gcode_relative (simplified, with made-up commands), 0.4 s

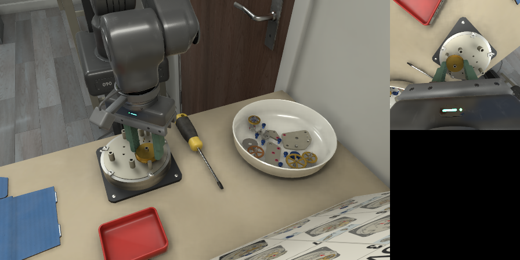R 573 -41 59, 0 0 -100, -68 -73 0, 41. Camera 975 -101 485, -68 27 -69, 36 93 1

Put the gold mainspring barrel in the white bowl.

G91 G1 X-3.2 Y44.7 Z29.5 A0.1 B0.0 C0.0 S1.1
